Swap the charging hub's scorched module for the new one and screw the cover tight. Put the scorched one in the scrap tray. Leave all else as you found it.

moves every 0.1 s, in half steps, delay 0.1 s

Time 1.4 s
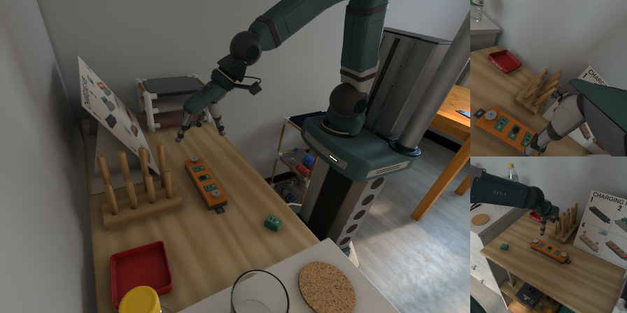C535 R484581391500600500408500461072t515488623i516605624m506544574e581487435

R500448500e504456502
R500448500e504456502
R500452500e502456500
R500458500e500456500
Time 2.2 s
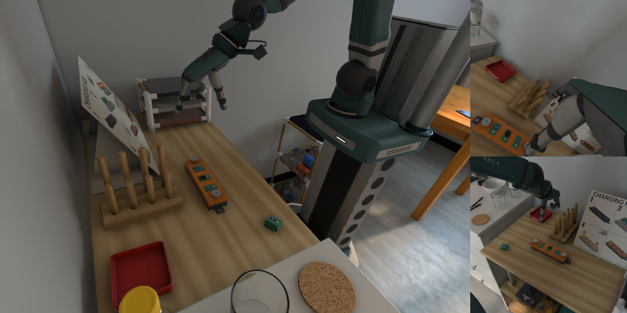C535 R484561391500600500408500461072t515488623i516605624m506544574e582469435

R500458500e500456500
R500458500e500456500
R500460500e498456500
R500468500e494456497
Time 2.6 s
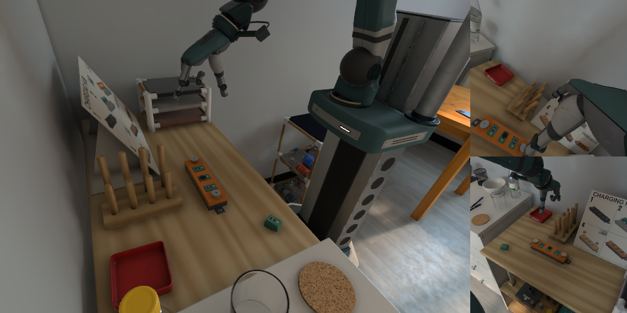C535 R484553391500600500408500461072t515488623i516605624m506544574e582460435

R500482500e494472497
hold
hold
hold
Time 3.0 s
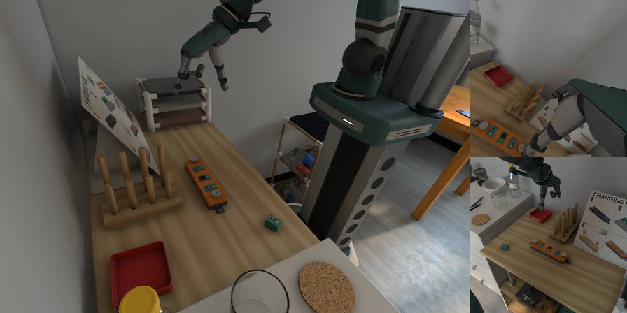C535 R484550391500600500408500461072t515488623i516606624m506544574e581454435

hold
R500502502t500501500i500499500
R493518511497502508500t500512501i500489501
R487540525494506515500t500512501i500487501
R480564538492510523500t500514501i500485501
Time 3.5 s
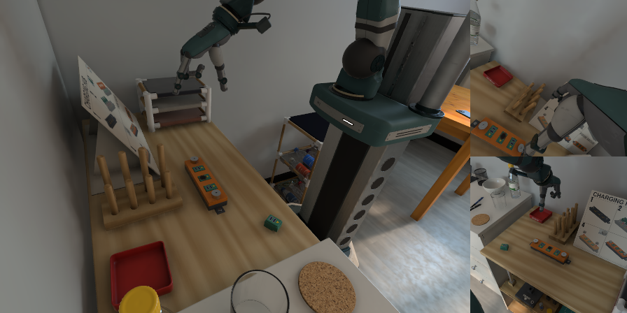C535 R484551391498600500408498462066t515491624i516601625m506544574e580455435

R477584548489512531500t500509500i500497500
R482606556488514539500t500514501i500487501m500500499
R493622562487514545500t500505500i500495500m500500499
R518626558487512547500t500514499i500485499m500500499
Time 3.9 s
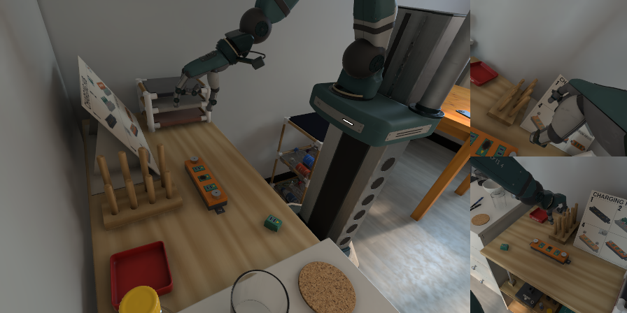C535 R479567400478597493408477470044t515507625i516588626m506544574e572457434

R541624551489508547500t502530494i502471494m500500497
R552608542490506541500t500497500i500504500m500500501
R551590534492506533500i499514501
R542568525493504525500
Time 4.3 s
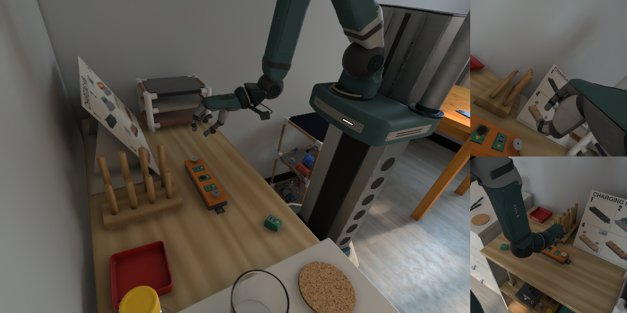C535 R483590409449585487418447479012t516528623i516566624m506544572e545473429

R531548515496502520500
R517526508
hold
hold
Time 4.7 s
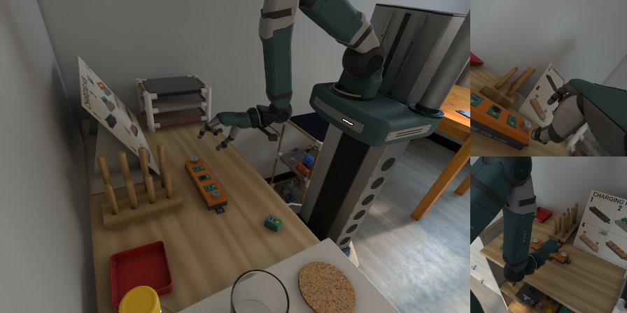C535 R490601413438577485425436483039t515510625i515584625m506544574e530491426

hold
hold
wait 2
R500508502503500486500
R500516502507500471500
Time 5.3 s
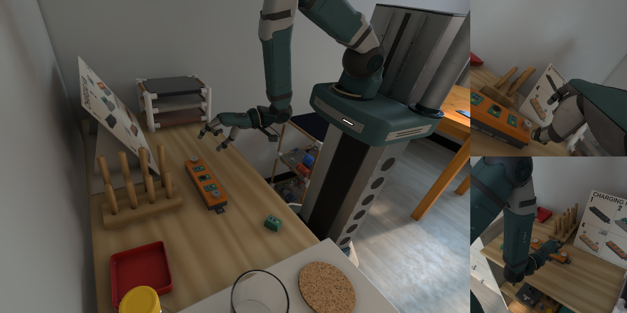C535 R490601413437577485425436483039t515510625i515584625m506544574e529491426

R500522502509500455500
R500526500512500445500
R500526502512500443500
R502524502512500447500
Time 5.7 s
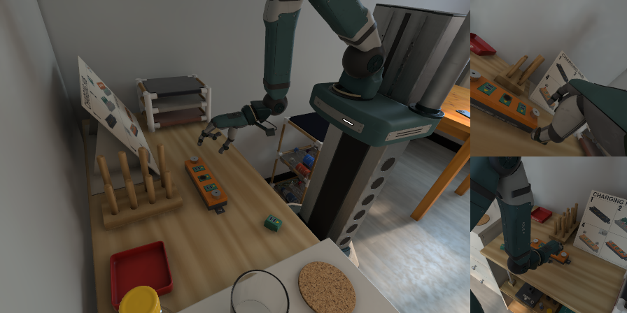C535 R490606414461592491411460479040t515509625i515584625m506544574e537481428

R502520502509500457500
R500514500507500469500
R500506500504500482500
hold
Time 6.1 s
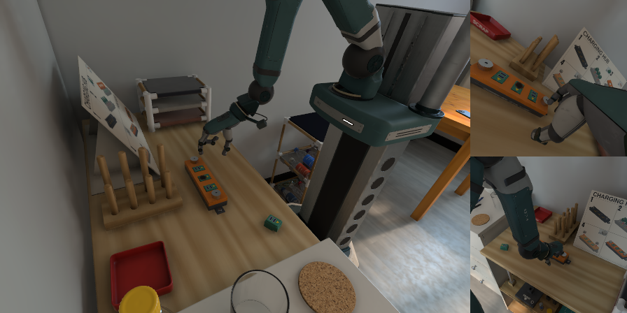C535 R491610414490599498403490478040t515509625i515584625m506544574e542475430

R500500502
hold
hold
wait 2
R498512500
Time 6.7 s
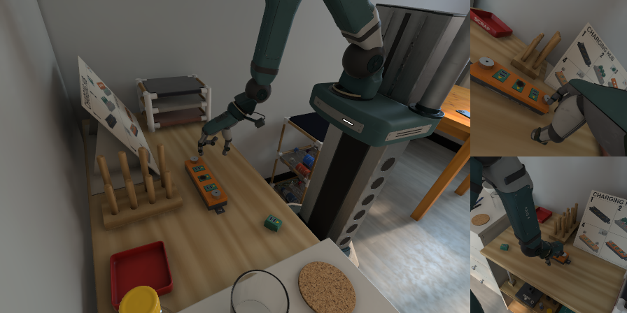C535 R492611414493600498403493478040t515509625i515584625m506544574e543475430

R498524500
R498528500
R498522502
R493512509500502500500
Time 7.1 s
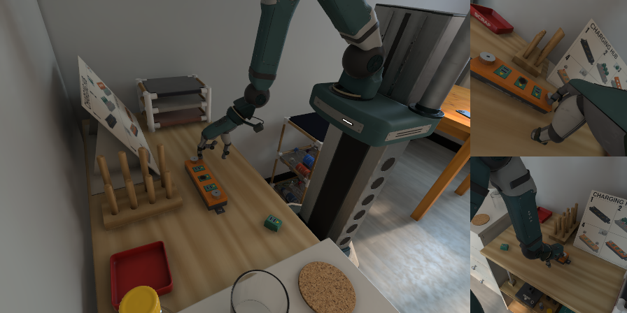C535 R491615414493600498403493478040t515509625i515584625m506544574e540478429

R484502516500506500500
R470500515
R463500504
R463500486500498500500
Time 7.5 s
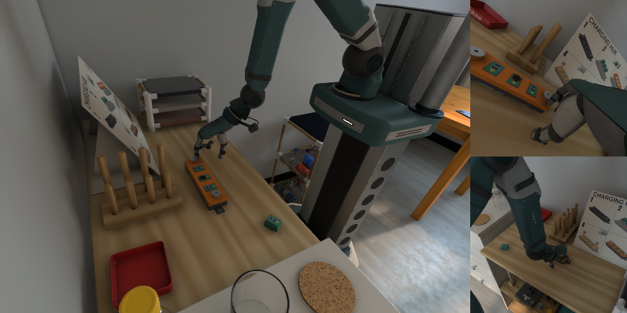C535 R487616417493600499402493480038t515509625i515581625m506544574e538479430

R469500475500496500500i501505500
R482500478500496500500
Ri501503500
R502500496
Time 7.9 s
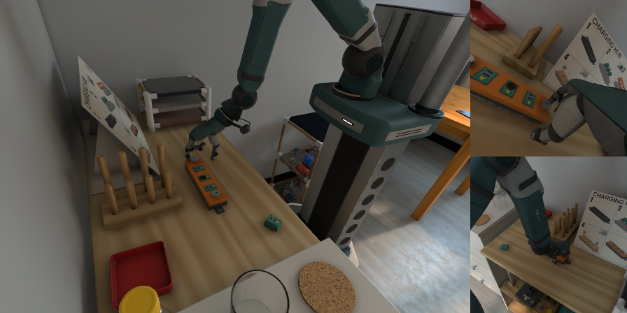C535 R482616413493600498403493479041t515509625i515586625m506544574e537481429

hold
Ri501499501
Ri501498501
R505500492500498500500
R512500479500494500500i500497500
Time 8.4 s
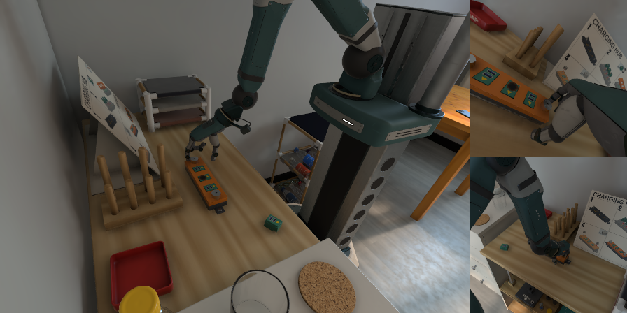C535 R482616413493600498403493478041t515509625i516587626m506544574e537481429

R525500476500492500500i500496500
R538500486
R542500502i500493500
R538500520500504500500i500491500
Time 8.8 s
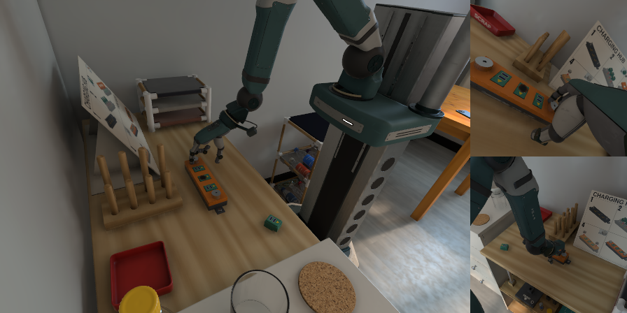C535 R487616409493600498404493475043t515509625i516590626m506544574e538480427

R519498532500508500500i499491499
R496498538500510500500i498495499
R479500530500508500500i499501500
R464500516i500504501
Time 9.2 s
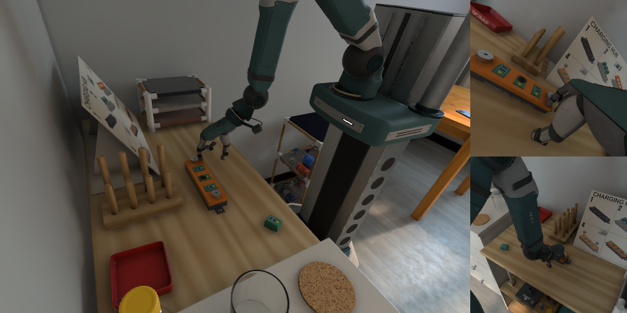C535 R490616415493600498402493479038t515509625i515580625m506544574e538479429

R462500498
R464500480500496500500i500507500
R478500465500494500500i501509500
R500500460500490500500i501507500
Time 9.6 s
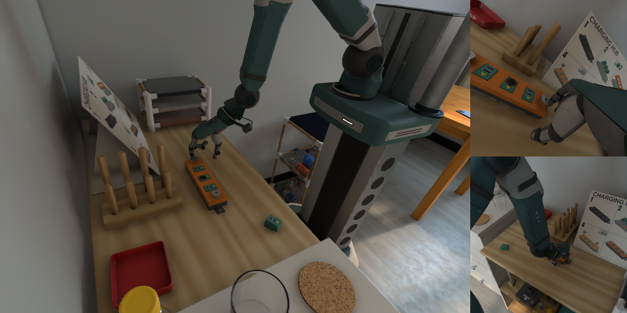C535 R483616414493600498402493479039t515510625i514582625m506544574e537480430

R521498468500492500500
R538500484500494500500
R540500500i501496500
R538500518500502500500i501492500
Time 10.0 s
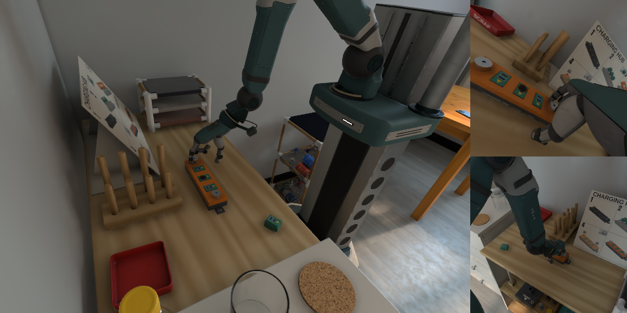C535 R487616410493600498403493475044t515510625i516593625m506544574e538480427

R523500533500506500500i499489500
R500500540500510500500i499491500
R476500534500510500500i497496500
R464500516i499500500
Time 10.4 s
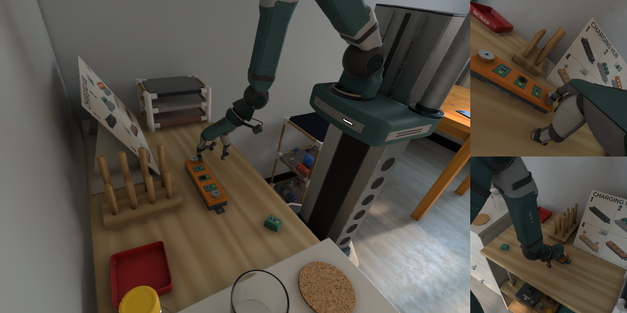C535 R490616415493600498403492479038t515509625i517582625m506544574e538479429

R462500498i498503500
R464500482500498500500i499506500
R477500467500494500500i500509501
R500500460500490500500i502508501
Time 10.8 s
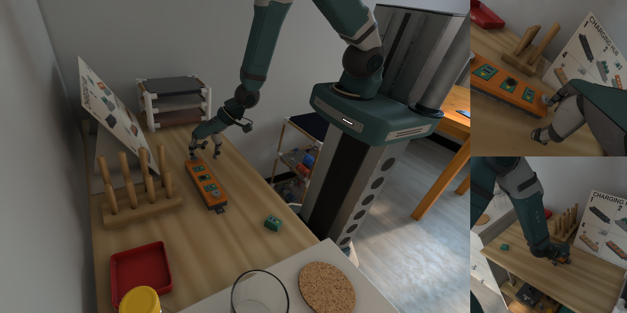C535 R483616415493600498402493480038t515510625i513582625m506544574e537480430

R524498466502490500500i503503500
R538498482
R540500500500498500500i502495500
R538500518500502500500i501492501
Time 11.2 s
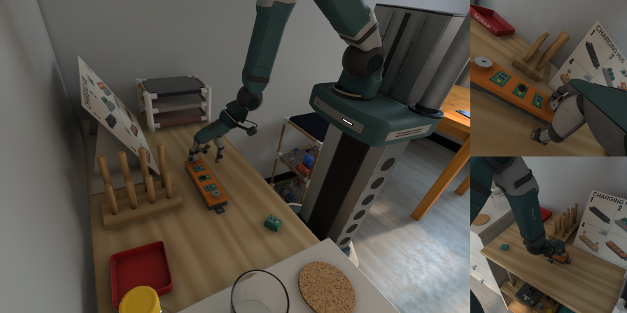C535 R487616410493600498404493475044t515509625i516594625m506544574e538480427

R523500531500506500500i499489501
R500500538500510498500i497490500
R478500534500510498500i497494499
R464500518500506500500i499500500
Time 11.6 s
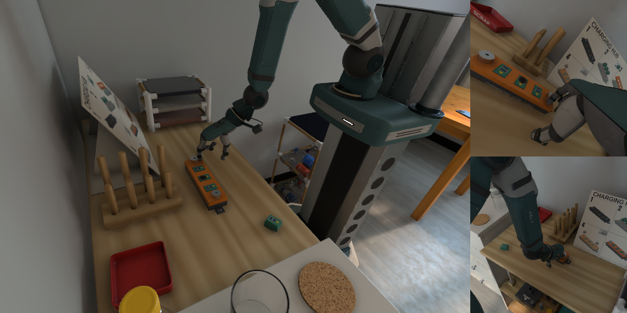C535 R490616415493600498403493479038t515509625i516581626m506544574e539479429

R462500498i499504500
R464500480500498500500i499507500
R477500467500494500500i500509500
R500498460500490500500i501510500
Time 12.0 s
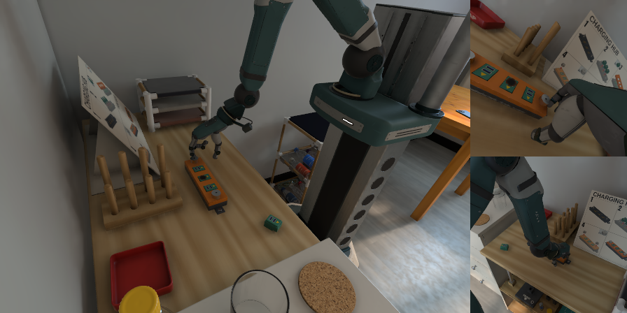C535 R483616415493600498402493480038t515510625i513581625m506544574e537480430

R524500466502490500500i502504500
R538500482
R542500500i502495501
R538500518500502500500i501491501
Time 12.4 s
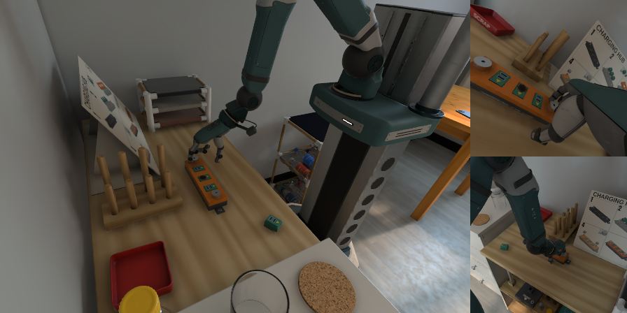C535 R487616410493600498403493475045t515509625i515594624m506544574e538480427

R525500531500506500500i500488501
R502500540500510500500i498487501
R478500536500510500500i497492500
R464500520500508500500i498499500
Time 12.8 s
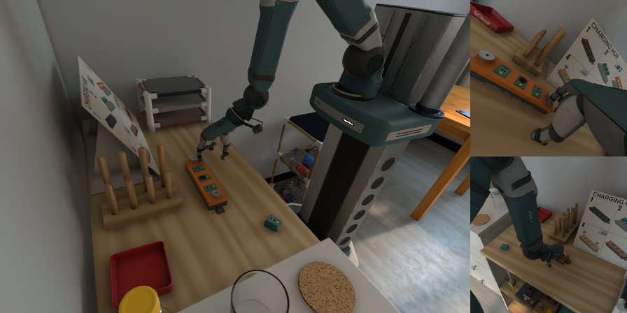C535 R490615415493600499403493479038t515509625i517581626m506544574e539479429

R462500498500502500500i498503500
R466500480500496500500i498506500
R474500475i499509500
Ri501509500
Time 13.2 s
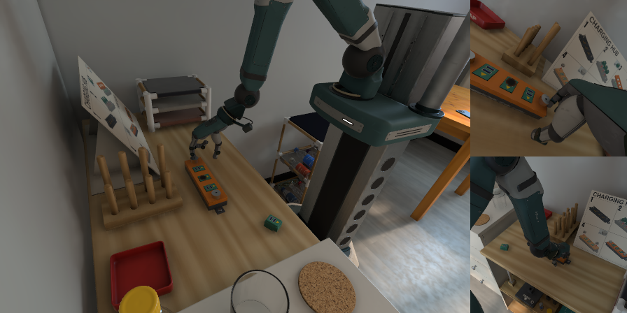C535 R483616415493600498402493480037t515510625i513580626m506544574e537480430

R499500488i502505500
R502500496
hold
R505500492500498500500i501498500
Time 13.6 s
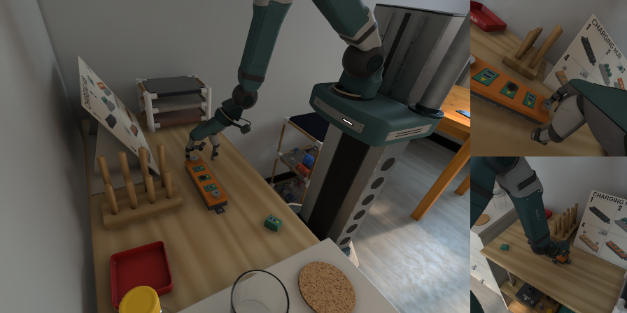C535 R482616413493600498403493479041t515509625i515587626m506544574e537481429

R512500479500494500500i500497500
R525500476500492500500
R538500484i501495500
R542498500i501493500
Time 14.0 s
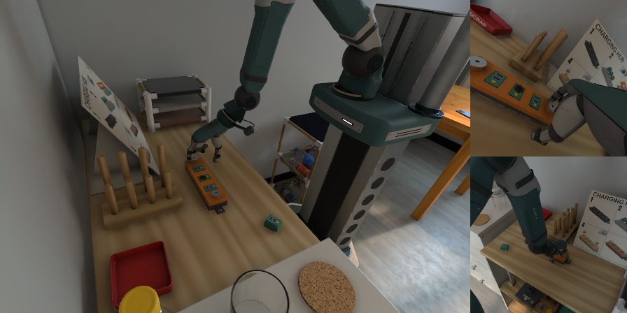C535 R485616410493600498403493475043t515509625i515590625m506544574e538480427

R538500520500502498500i500490500
R520500534500506500500i499491500
R498500540500510500500i498495500
R477500530500510500500i500501500
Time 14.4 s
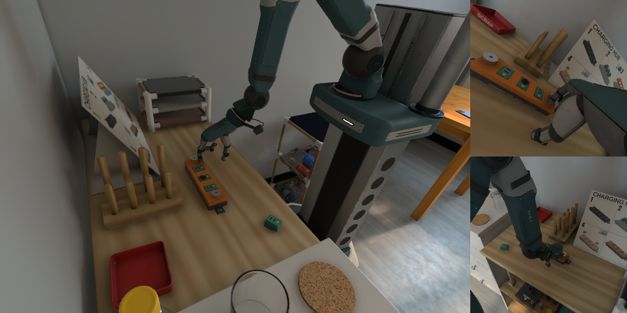C535 R491615414493600498403493477038t515509625i516581625m506544574e539479428

R464500514i500503500
R462500498
R464500480500496500500i500506500
R477500467500494500500i500508501
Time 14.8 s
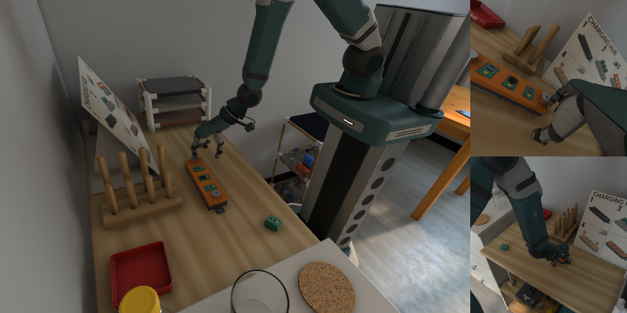C535 R485615416493600498402493481037t515510625i515579625m506544574e538480430

R500500460500490500500i502507501
R524500466500490500500
R538500482
R540498502500498500500i501496500
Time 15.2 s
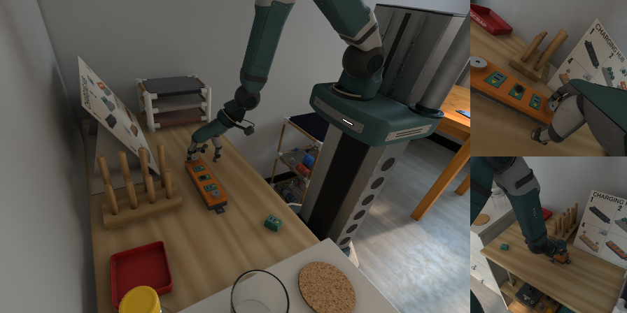C535 R485615410493600498403493475043t515510625i515591626m506544574e538480427

R538500520500502500500i501493500
R523500533500506500500i499490500
R500500540500510500500i497491499
R476500534500510500500i497495499
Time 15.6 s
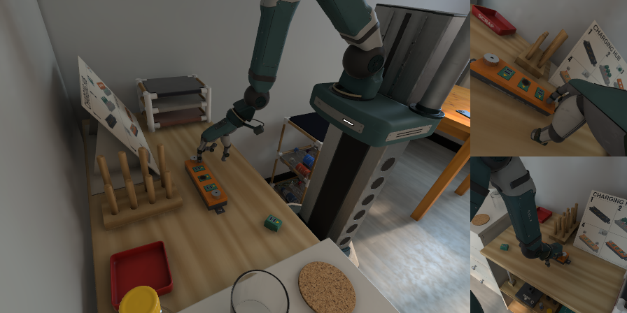C535 R491615413493600498403493477040t515509625i517584626m506544574e539479428

R464500516i499500500
R462500498i499502501
R466500480500496500500i500505501
R481500468500494500500
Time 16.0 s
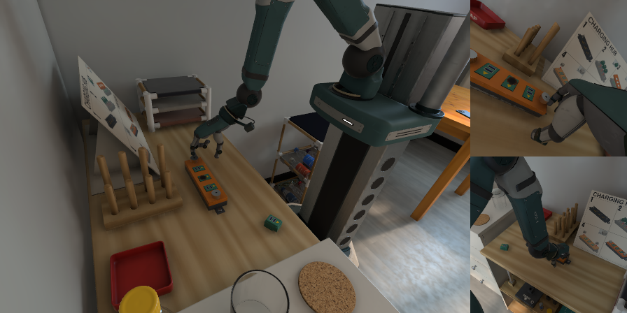C535 R484615416493600498402493481039t515509625i514583625m506544574e538480430

R502500462500492500500i501501500
R523500472500492500500i501499500
R538500486500494500500
R542500502500498500500i500495500
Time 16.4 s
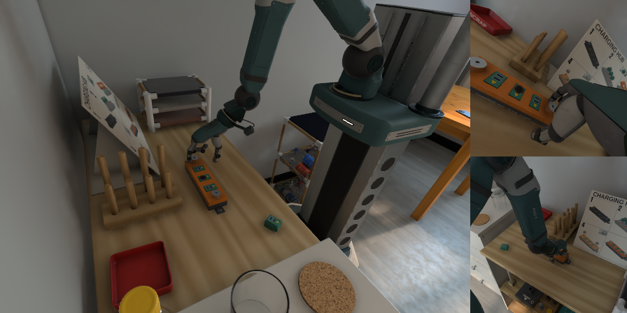C535 R485615410493600498403493475042t515509625i516590625m506544574e538480427

R536500520500502500500i499494500
R519500534500508500500i499495500
R498500538500510500500i499498500
R479500528500508500500i499500500
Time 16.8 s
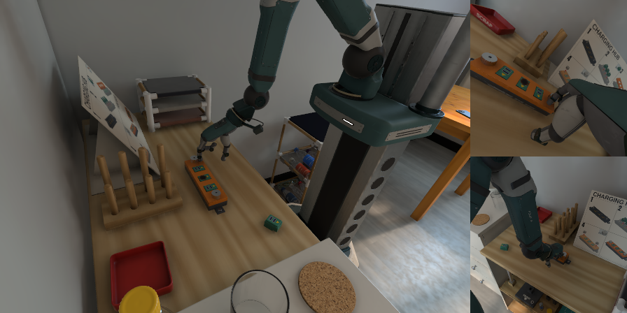C535 R491615414493600498403492478039t515509625i516583626m506544574e539479428

R464500514i500501500
R454500495i500502500
R449500470500496498500
R458500463500494500500i501504500
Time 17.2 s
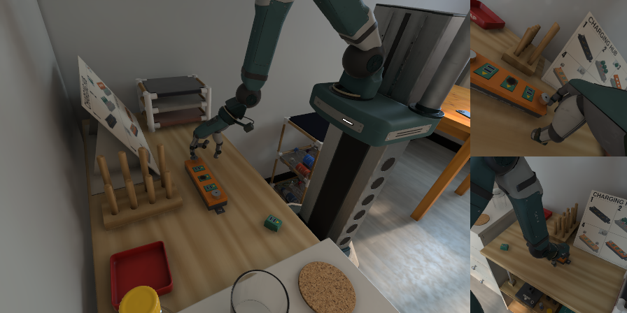C535 R483615415493600498402493480039t515510625i514583625m506544574e537480430

R478498476i501501500
R495500493500498500500
Ri500499500
hold
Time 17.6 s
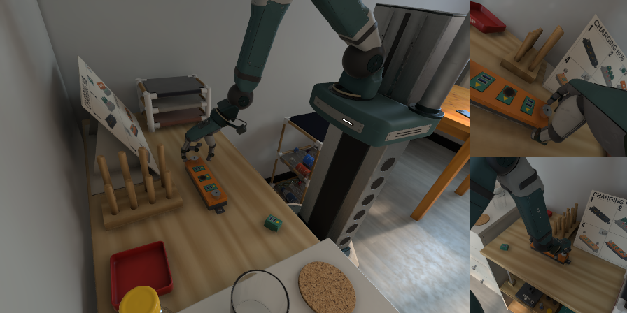C535 R479615411493600498403493478040t515510625i516585626m506544574e537481428

R496498498500500498500t500504500i500495500
R492496499501500494500
R488496499503500492500i500495500
R486496499503500490500t500503500i500495500
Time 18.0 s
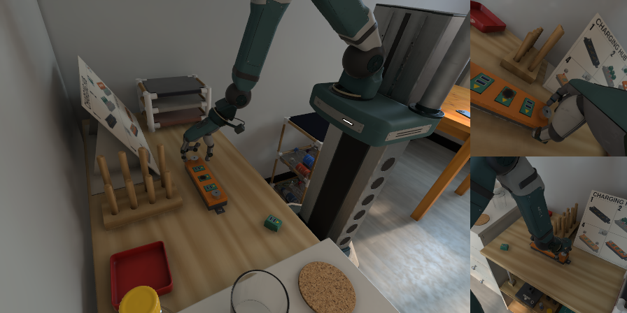C535 R478615411496600499403496478035t515513625i516580626m506544574e537481428

R488496499t500503500i500495500
R494498499500500496500t500504500i500495500
Rt500504500i500495500
Rt500504500i500495500
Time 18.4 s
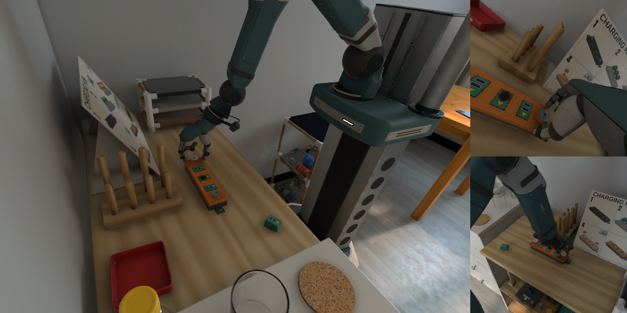C535 R477615411500600500403500477028t515516625i516574626m506544574e537481428

Rt500504500i500495500
Rt500505500i500495500
Rt500505500i500495500
Rt500505500i500495500
